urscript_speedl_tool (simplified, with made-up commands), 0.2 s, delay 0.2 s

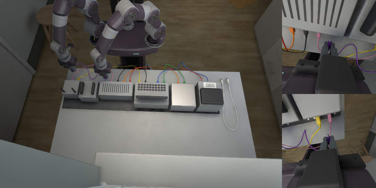R -458 1047 648, 0 100 0, -100 0 5, 10. L -250 1074 611, 0 100 0, -100 0 3, 10. Base. Camera 1139, -2 91 41, 100 2 0

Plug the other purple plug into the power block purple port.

right: speedl(in_tool([0.002, 0.000, 0.001, 0.00, 0.00, 0.00]), a=5)
right: rq_move(240)
left: speedl(in_tool([0.006, -0.001, 0.007, 0.00, 0.00, 0.00]), a=5)
left: rq_move(240)
set_base([0.000, 0.000, 0.00])
